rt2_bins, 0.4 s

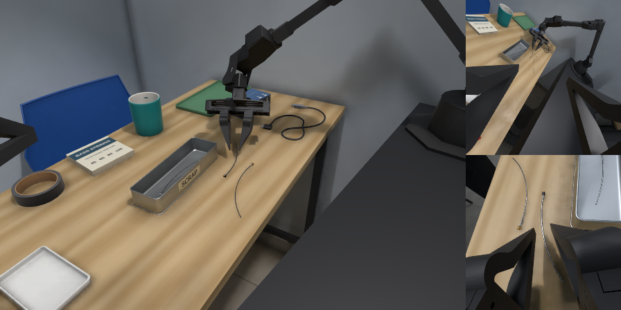R 453 -197 32, -37 56 -74, 85 53 -2, 21. L 303 246 293, 26 -90 -36, -82 -40 41, 66. Camera 44 279 415, 55 -63 -55, -76 -65 -1

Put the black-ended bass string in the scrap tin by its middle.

0 125 130 111 127 127 128 173 128 128 128 128 128 128 0
